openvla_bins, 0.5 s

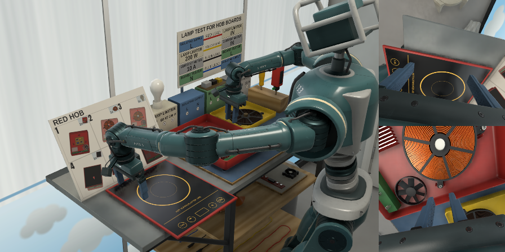R 174 -32 1962, -2 88 48, -63 -38 68, 30. L -180 195 1496, 12 81 57, -71 -33 62, 110. Base. Camera 986, 0 -89 -46

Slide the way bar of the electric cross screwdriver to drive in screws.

154 103 138 131 181 175 209 128 128 128 128 128 128 255 128 128 128
